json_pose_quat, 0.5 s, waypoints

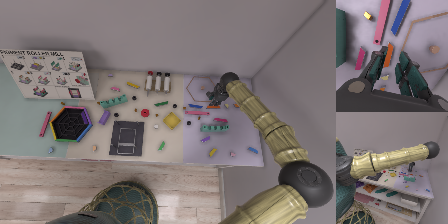R 838 -444 87, 1 1 -100, 99 16 1, 29. Base. Camera 367 -207 1000, 36 2 -93, 19 -98 5
{"arm": {"position": [0.838, -0.444, 0.087], "rotation": [0.002, 0.647, 0.763, 0.008], "gripper": 0.029}, "base": [0.000, 0.000, 0.000]}

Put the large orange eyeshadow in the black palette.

{"arm": {"position": [0.844, -0.463, 0.050], "rotation": [-0.002, 0.622, 0.783, 0.001]}}
